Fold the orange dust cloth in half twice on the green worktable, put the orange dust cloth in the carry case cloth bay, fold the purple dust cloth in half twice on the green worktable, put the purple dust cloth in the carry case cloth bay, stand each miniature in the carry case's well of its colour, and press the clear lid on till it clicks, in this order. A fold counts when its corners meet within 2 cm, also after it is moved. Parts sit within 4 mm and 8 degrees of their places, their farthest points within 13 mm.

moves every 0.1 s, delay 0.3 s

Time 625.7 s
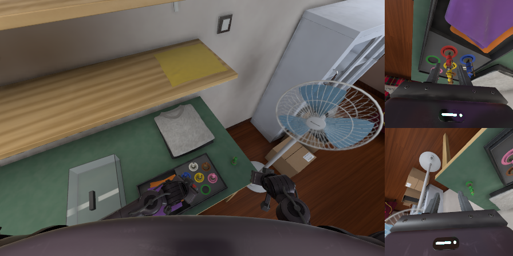C554 R570677311509588546402500519045e569616199 L497684299531588536424500565042e405617232 E500554

R482516519500494500500 L446497508500481500500
R492510509 L446498505500480500500
L447498503501480500503
L447498501501479500500
L446498499500478501500
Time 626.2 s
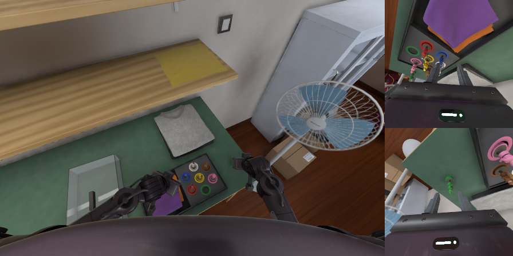C555 R557684327501588547400500501045e570622212 L475678303520589542410500543042e395609225 E500554

R500500499 L446497497500478501500
L447497495500478500500e486478488
L447498493500478500500
L449498491500478501500
L459497490500482501500
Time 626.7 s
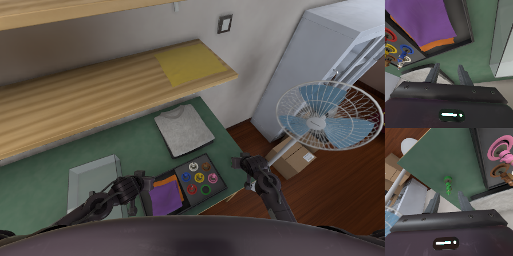C555 R556684328500588547400500501045e570622214 L445677304502588547400500503045e386597216 E500554

L470498492500487501500
L484499495500493501500
L495499498500497500500
hold
hold
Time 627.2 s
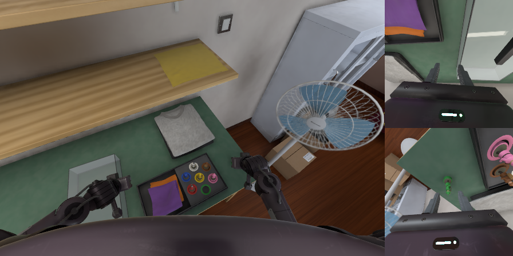C554 R556684328500588547400500501045e570622214 L421676300485588544405500468045e382587209 E500554

hold
hold
hold
L502499499
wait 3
R501510504
